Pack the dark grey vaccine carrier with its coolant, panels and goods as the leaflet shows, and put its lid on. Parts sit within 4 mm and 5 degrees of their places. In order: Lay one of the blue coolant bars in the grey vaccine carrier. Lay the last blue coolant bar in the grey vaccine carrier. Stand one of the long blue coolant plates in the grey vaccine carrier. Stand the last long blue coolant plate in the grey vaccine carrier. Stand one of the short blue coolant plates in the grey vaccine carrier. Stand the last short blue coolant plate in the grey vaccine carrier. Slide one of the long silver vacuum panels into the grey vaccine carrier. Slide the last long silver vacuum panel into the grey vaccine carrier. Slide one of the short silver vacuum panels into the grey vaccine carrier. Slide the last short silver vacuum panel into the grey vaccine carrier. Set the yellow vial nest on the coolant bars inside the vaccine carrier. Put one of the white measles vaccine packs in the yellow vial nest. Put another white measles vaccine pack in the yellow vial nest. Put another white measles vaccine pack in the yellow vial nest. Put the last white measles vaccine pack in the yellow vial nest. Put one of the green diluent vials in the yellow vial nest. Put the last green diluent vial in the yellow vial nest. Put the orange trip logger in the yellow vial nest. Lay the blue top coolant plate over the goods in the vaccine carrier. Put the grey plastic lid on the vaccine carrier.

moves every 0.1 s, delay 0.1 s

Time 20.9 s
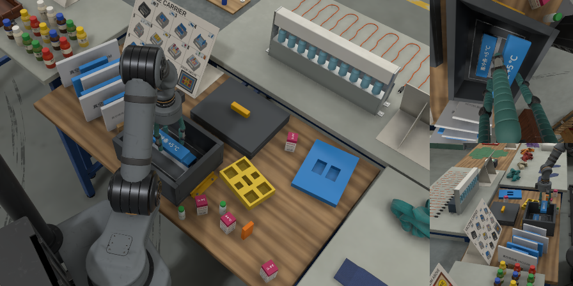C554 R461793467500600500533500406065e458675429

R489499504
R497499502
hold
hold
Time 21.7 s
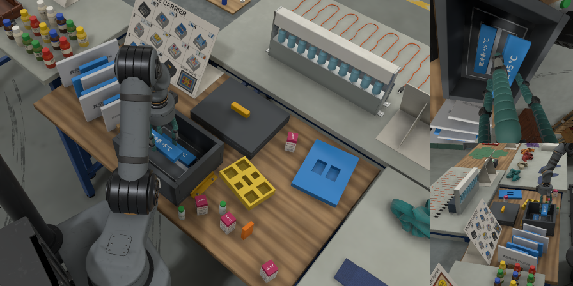C554 R458800469500600500533501406065e457679433

R500537500
R499539500
R500535500
R500529500
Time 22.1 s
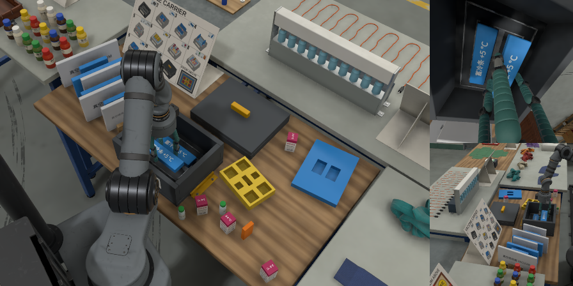C554 R458816469500600500534500406065e457690441

R500519500
R500512500
R500508500500500500504
R500507500
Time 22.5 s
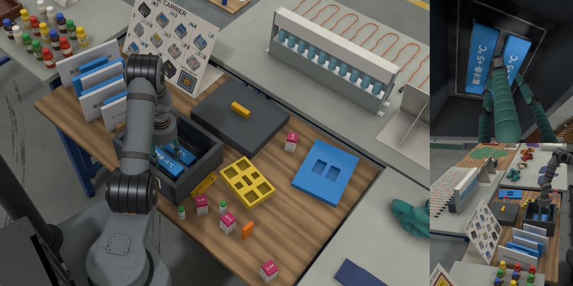C554 R458823469500600501534501406065e458696444

hold
hold
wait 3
R500501499500500500510
R500501499500500500504
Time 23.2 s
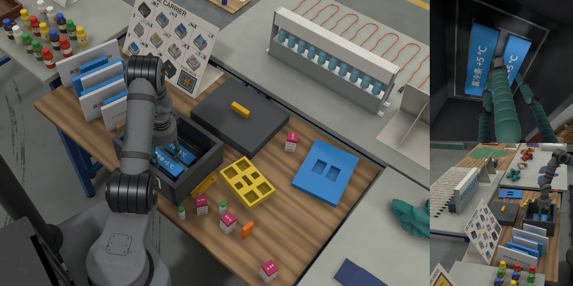C554 R458824469500600500534500406065e458696444

R500497500
R500489501
R497482503500498500500
R493478508500493500500
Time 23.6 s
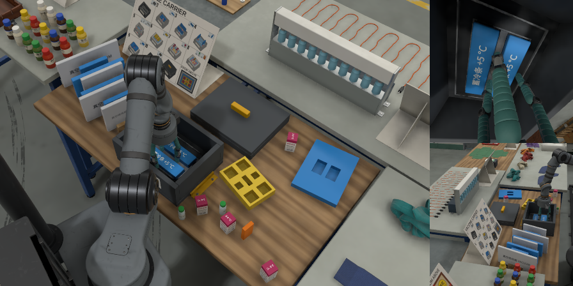C554 R458821469500600500534500406070e457693443

R488474513500488500489
R485470517500485500500
R483468520500484500481
R482467520500483500500
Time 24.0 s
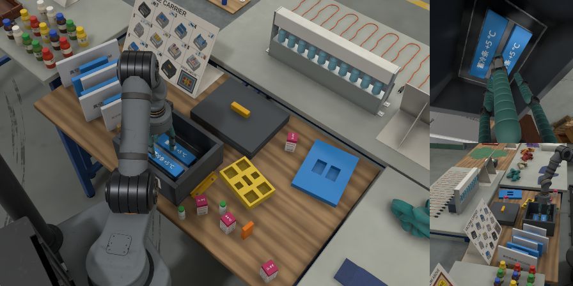C554 R453809475500600501550501414057e453687439

R483468519500483500483
R483468519500484500500
R485472517500486500493
R489478513500489500500
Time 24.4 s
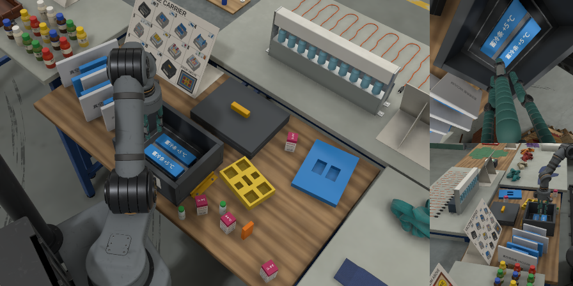C554 R445795483500600501570501428036e448684437

R493487509500493500500
R497495504
R499500501500499500500
hold
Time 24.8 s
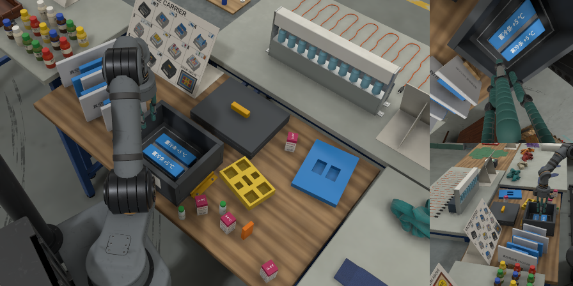C554 R443790486500600501576500435036e447683437

hold
B500502499
B498507498
B495515495
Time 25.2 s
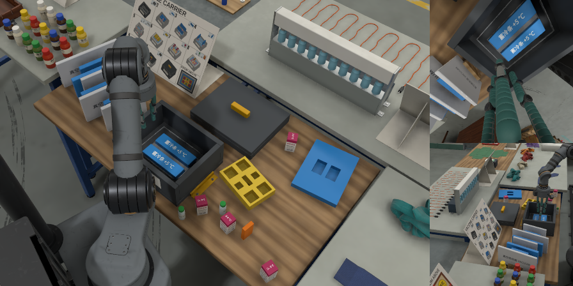C554 R443790486500600501576501435036e447683438

B494524493
B492533490
B488540488
B486546485
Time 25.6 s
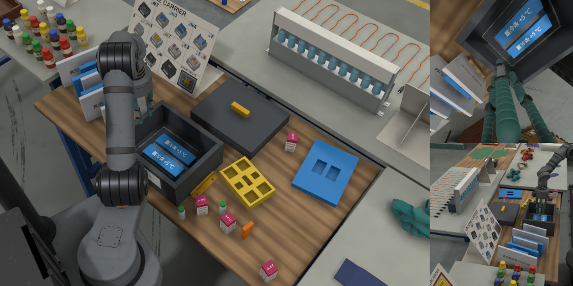C554 R438791494500600501574501433036e440683446

B485551484
R500500501 B483556482
B480560481
B478563480
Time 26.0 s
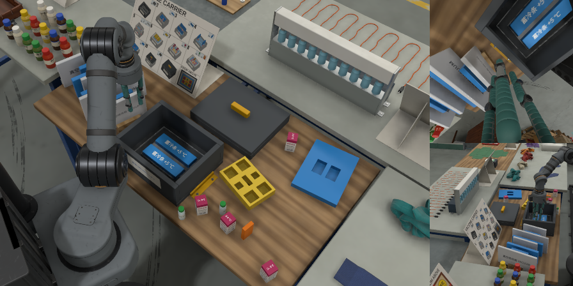C554 R428790508500600501571501429036e426683461

B477566479
B475567479
B473566478
B473565479
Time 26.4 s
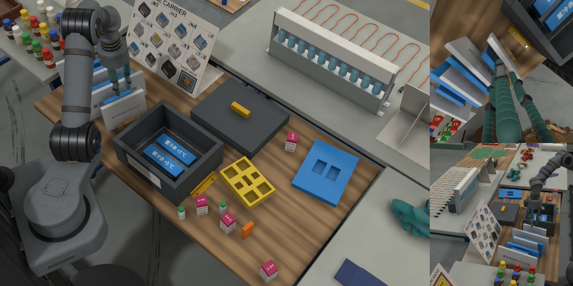C554 R414791527500600501566501425036e410683480

B473563479
B473560480
B474556481
B475551483
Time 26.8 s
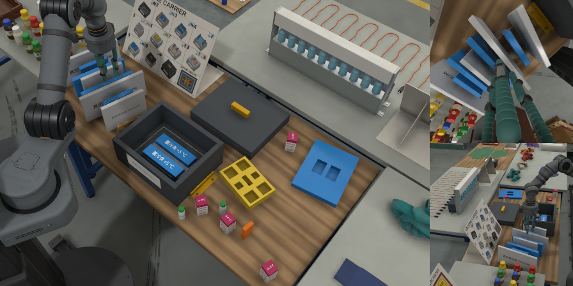C554 R401791544500600501562500421036e394683496

B477545485
B480539487
B482533489
B485526491
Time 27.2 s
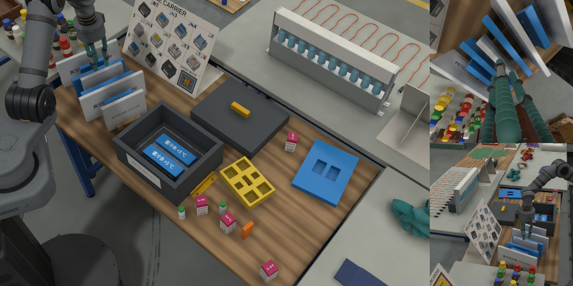C554 R392791556500600501558500419036e383683508

B490519493
B494511496
hold
hold
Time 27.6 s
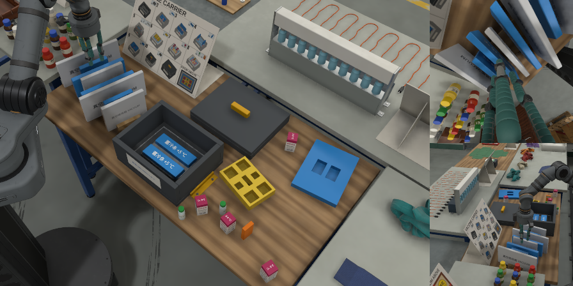C554 R388791560500600500557500418036e380683511

hold
hold
hold
hold
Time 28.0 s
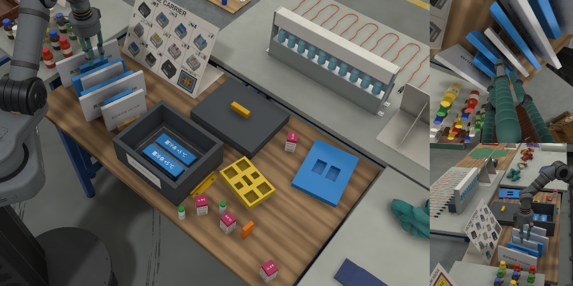C554 R389791560500600501557501418036e380683511

hold
hold
R501508501
R502517501
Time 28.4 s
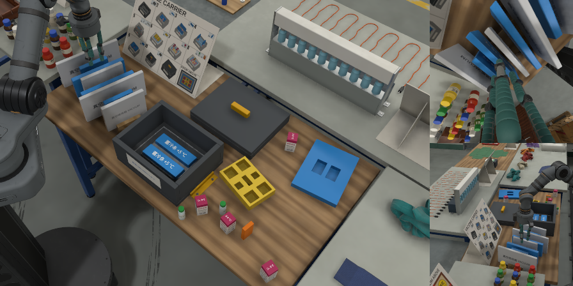C554 R389792560500600501557501418036e380684512

R502525501
R501528500
R500525500
R499520500
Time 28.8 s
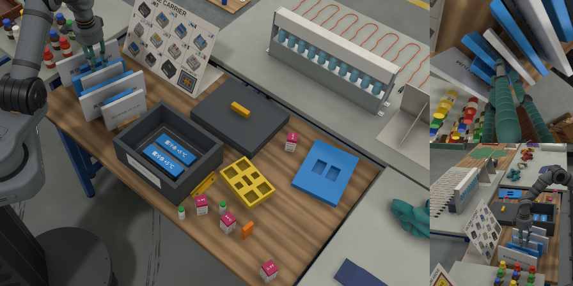C554 R389803560500600500557500418036e381690516

R499516500
R500514500
R500509500
hold
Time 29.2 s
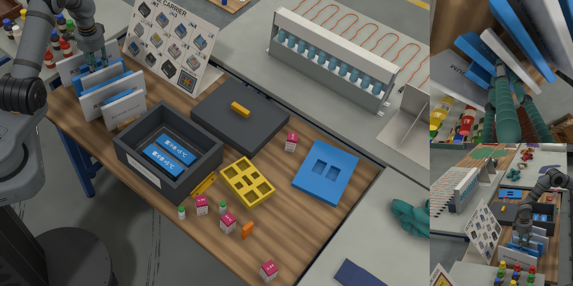C554 R389808560500600501557500418036e382694518

hold
R500500500500501500486
hold
hold
hold
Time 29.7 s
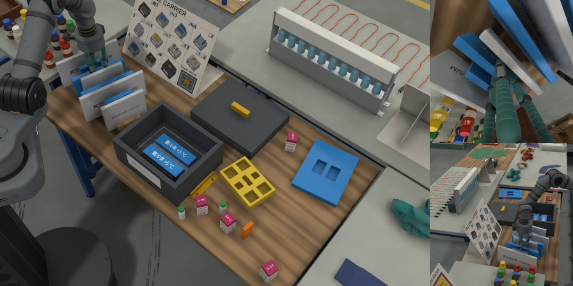C554 R389809560500600501556500417032e382694518

hold
hold
hold
hold
R500490500
